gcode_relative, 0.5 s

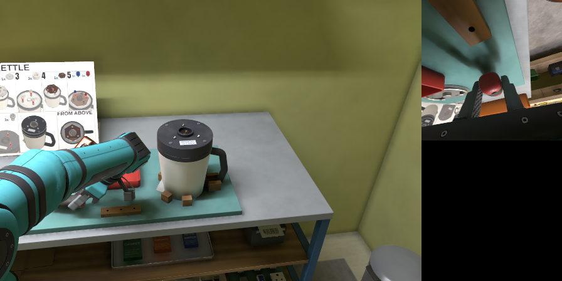R 445 -211 61, 39 54 -74, -81 59 0, 33. Base. Camera -412 10 811, 67 -51 -54, -57 -82 7

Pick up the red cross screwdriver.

G91 G1 X-2.3 Y-2.0 Z53.6 A-15.5 B11.5 C-1.5 S22.8
